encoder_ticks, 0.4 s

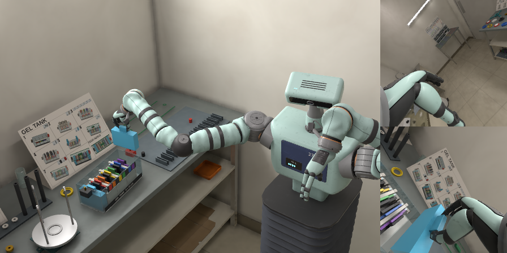R joints 83 43 87 77 -51 -88 2, 295 -762 1116, -21 -4 -98, 16 -99 0, 22, tips 13 15 105, 13 62 105, 6 37 53. L joints 136 74 -81 96 138 -112 90, 454 187 1352, 0 0 -100, -100 0 0, 81, tips 13 10 103, 18 -89 104, 3 -90 105. Torso joints 264. Base. Camera 1420 576 2203, -64 -55 -54, -62 78 -4
2994,2537,3033,2920,1464,1047,2073,22,13,15,105,13,62,105,6,37,53,3591,2884,1130,3145,3618,770,3072,81,13,10,103,18,-89,104,3,-90,105,264,0,0,2048

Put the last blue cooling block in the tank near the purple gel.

2963,2512,3054,2921,1469,1072,2091,7,14,31,101,15,45,101,6,37,53,3591,2886,1130,3147,3618,770,3072,81,13,10,103,18,-89,104,3,-90,105,264,0,0,2048
